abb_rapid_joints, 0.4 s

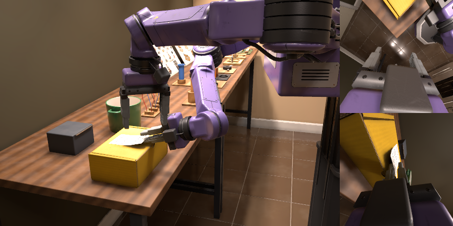R joints 70 -16 63 76 -122 -130 78, 490 112 109, 93 -23 -29, 28 -7 96, 12. L joints 125 71 55 118 -53 -96 7, 449 299 231, 6 -4 -100, -91 -42 -4, 80. Torso joints 824. Base. Camera 278 1029 508, 14 -93 -33, -99 -14 -3
T_ROB_R: MoveAbsJ [70.0,-15.6,63.3,76.5,-122.1,-130.3,77.8], vmax, fine, tool0;
T_ROB_R: g_MoveTo 12.4;
T_ROB_L: MoveAbsJ [124.8,71.5,55.0,118.4,-53.2,-95.7,7.0], vmax, fine, tool0;
T_ROB_L: g_MoveTo 80.1;
Set_torso [824.2];
Set_base [0.0,0.0,0.0];

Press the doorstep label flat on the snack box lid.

T_ROB_R: MoveAbsJ [69.6,-13.5,68.1,81.7,-118.5,-132.6,76.6], vmax, fine, tool0;
T_ROB_R: g_MoveTo 10.5;
T_ROB_L: MoveAbsJ [124.9,71.4,55.1,118.4,-53.1,-95.8,7.0], vmax, fine, tool0;
